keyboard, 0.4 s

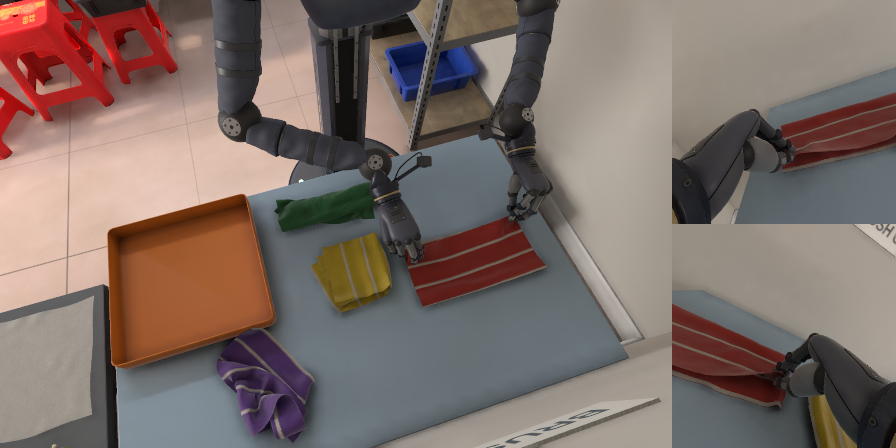R 153 814 331, 31 87 -40, 16 -46 -87, 0, tips 15 38 126, 25 50 126, 6 52 127, -10 43 56, -22 42 51. L 390 813 425, -16 83 -53, -41 44 80, 0, tips 15 -40 125, 23 -48 125, 5 -47 126, -10 -43 56, -22 -42 50. Base. Camera 847, -3 89 45, 100 3 0

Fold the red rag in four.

R> a2 f8 w5 L> a2 f10 w7
